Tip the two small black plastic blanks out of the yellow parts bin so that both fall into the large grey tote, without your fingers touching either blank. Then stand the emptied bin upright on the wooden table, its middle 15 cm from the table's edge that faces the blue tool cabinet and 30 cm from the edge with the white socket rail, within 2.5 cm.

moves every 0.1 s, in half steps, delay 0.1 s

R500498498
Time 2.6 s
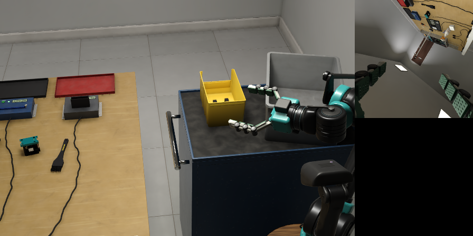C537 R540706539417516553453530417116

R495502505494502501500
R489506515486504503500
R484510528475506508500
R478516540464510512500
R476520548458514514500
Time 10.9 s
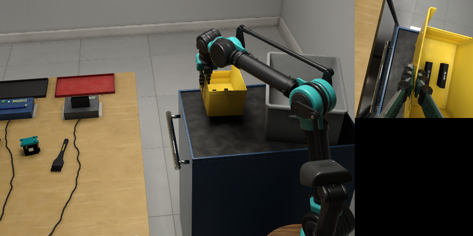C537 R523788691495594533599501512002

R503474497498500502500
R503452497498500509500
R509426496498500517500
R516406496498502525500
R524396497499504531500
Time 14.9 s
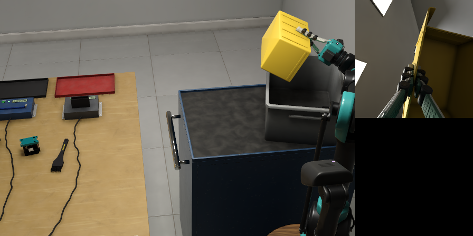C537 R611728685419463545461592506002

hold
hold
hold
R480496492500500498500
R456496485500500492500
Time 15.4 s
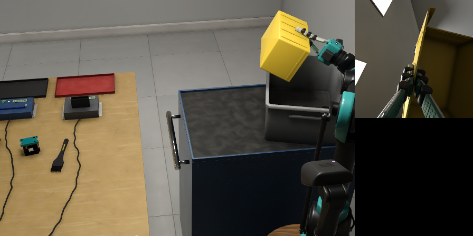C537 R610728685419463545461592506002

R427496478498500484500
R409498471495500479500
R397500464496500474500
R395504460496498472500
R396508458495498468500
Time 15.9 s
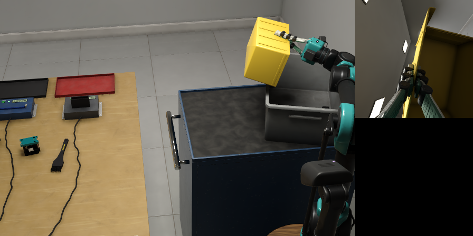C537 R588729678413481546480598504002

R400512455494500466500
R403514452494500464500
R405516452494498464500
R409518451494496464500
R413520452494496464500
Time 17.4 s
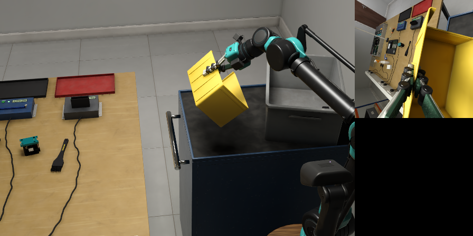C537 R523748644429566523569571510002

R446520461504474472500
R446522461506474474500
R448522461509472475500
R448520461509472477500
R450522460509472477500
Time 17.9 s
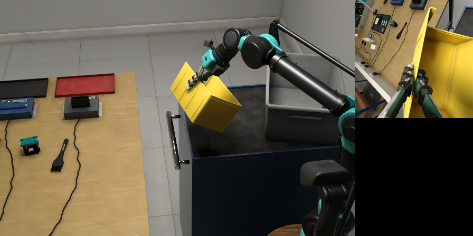C537 R508755633443581512580551533002

R450522460509472477500
R450522462512470479500
R450522462512470481500
R452522460514470482500
R452522460514470482500
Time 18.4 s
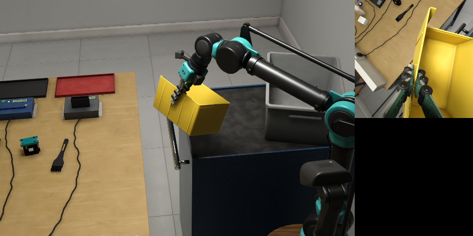C537 R494762623458590508575530559002

R452524460515470484500
R450526460515470484500
R450526460515468486500
R449528458516468488500
R449530458518468490500
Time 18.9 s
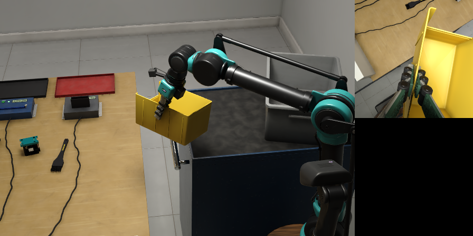C537 R480770613468594511557510581002

R447530457516468490500
R442534454513466493500
R439540450509466496500
R436546445506464499500
R434550443502464500500
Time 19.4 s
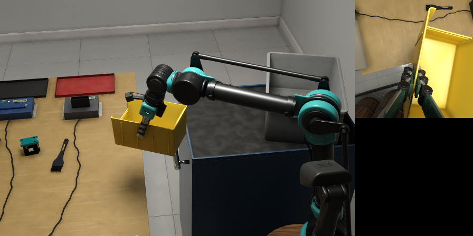C537 R463781600470595512529496596002

R434554443500466500500
R434558443500468500500
R438564444500472500500
R441568450502476500500
R446574453502480500500
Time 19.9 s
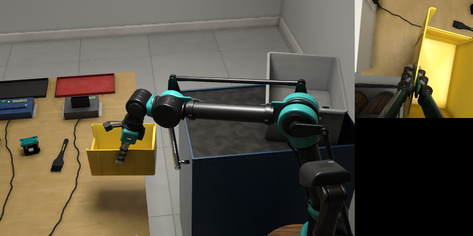C537 R445799585468595503499497600002

R451580458500484500500
R459586464500490500500
R467590471502494500500
R474594477
R482592486
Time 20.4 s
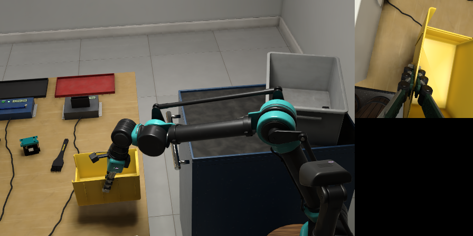C537 R433824575468595499488497599002

R492578492
R497560495
R499542496
R502530498
R502522500
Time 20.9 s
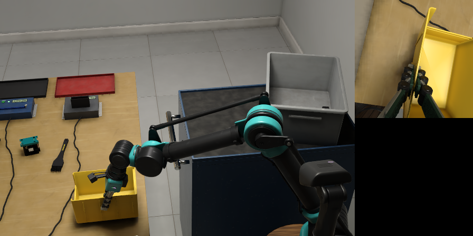C537 R430843574468595499488497599002

R502516500
R504508499
hold
hold
hold
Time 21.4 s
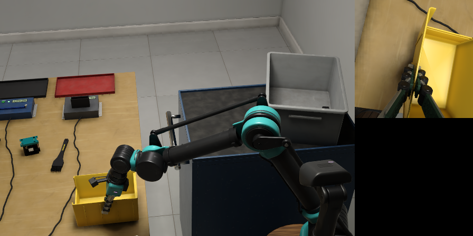C537 R430847574468595499488496599002

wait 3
R504496499
hold
hold
R504494499
hold
R502496500500500502540
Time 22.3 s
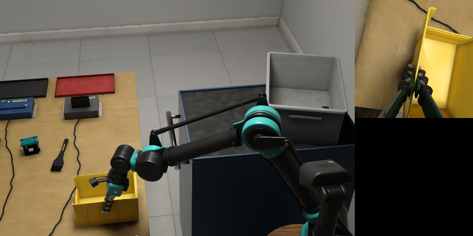C537 R431847574468595499488497599002

R502496500500500502540
R502494500502500500540
R502492500502500500540
R502494500502500500540
R502496500500500500540
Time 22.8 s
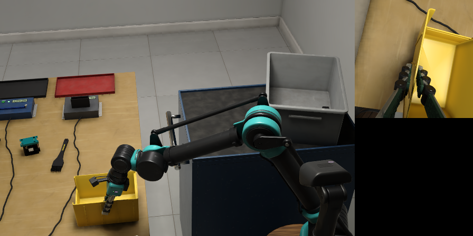C537 R431846574467594499488496599017

R504488499500500500540
R510474500500500500540
R516454498500500500540
R522434499500500500540
R526416498500500500536
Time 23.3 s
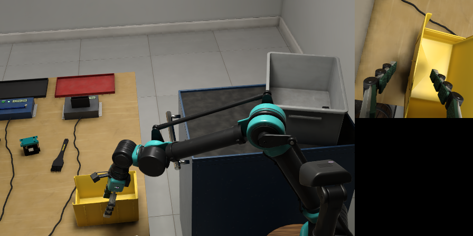C537 R433839574468595499488496599087

R529404500
R529402500
R525410501
R518426500
R512448499
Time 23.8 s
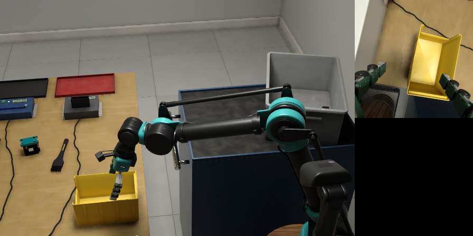C537 R440816574468595499488497599116

R508468500
hold
R502494500
hold
hold
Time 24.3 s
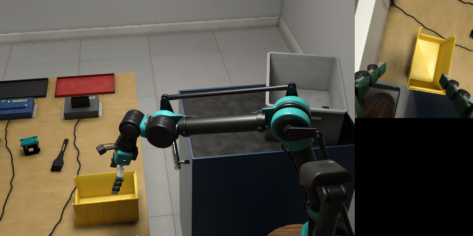C537 R441810574468595499488497599116

hold
hold
hold
hold
hold
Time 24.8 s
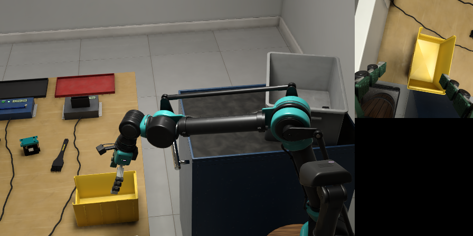C537 R441810574468595499488497599116

done
